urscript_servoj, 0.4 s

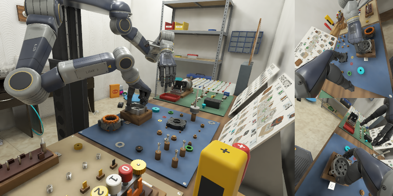R joints 42 40 -82 103 62 -76 -31, 368 -13 63, -6 -2 -100, 12 99 -3, 71, tips 15 6 124, 23 91 126, 6 92 125, -10 43 55, -22 42 50. L joints 66 59 -83 116 71 -73 -11, 410 140 155, 0 0 -100, -56 83 0, 96, tips 15 12 123, 21 -106 124, 4 -106 125, -13 -107 122, -28 -104 102. Torso joints 619. Base. Camera 764 -585 332, -49 82 -32, 85 53 6
servoj([0.7387, 0.6930, -1.4398, 1.8011, 1.0792, -1.3249, -0.5471]) # right
rq_move(68) # right
set_thumb([0.015, 0.006, 0.124]) # right
set_index([0.023, 0.091, 0.126]) # right
set_middle([0.006, 0.092, 0.125]) # right
set_ring([-0.010, 0.043, 0.055]) # right
set_little([-0.022, 0.042, 0.050]) # right
servoj([1.1454, 1.0234, -1.4416, 2.0295, 1.2410, -1.2714, -0.1999]) # left
rq_move(0) # left
set_thumb([0.015, 0.012, 0.123]) # left
set_index([0.021, -0.106, 0.124]) # left
set_middle([0.004, -0.106, 0.125]) # left
set_ring([-0.013, -0.107, 0.122]) # left
set_little([-0.028, -0.104, 0.102]) # left
set_torso([0.619])
set_base([0.000, 0.000, 0.0000])

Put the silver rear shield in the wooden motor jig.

servoj([0.7461, 0.6824, -1.4423, 1.7997, 1.0717, -1.3043, -0.5659]) # right
rq_move(107) # right
set_thumb([0.016, 0.029, 0.123]) # right
set_index([0.022, 0.080, 0.126]) # right
set_middle([0.006, 0.080, 0.124]) # right
set_ring([-0.010, 0.043, 0.056]) # right
set_little([-0.021, 0.042, 0.050]) # right
